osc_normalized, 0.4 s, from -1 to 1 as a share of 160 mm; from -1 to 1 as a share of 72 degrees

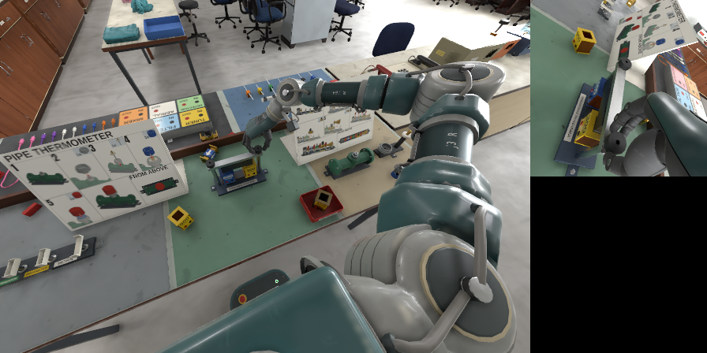R 517 -185 169, 0 -1 -100, 28 96 -1, 26, tips 16 27 124, 24 68 125, 6 68 126, -10 43 56, -22 42 51. Base. Head -24 57. Camera 116 -33 651, 49 -22 -84, -41 -91 0

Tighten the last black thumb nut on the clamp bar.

[0.006, 0.002, -0.001, 0.003, 0.007, 0.636, 0.27, 0.001, -0.029, -0.001, 0.000, 0.022, 0.000, 0.000, 0.025, 0.000, 0.001, -0.014, 0.033, 0.004, -0.014, 0.032, 0.000, 0.000, 0.000, 0.000, 0.000]
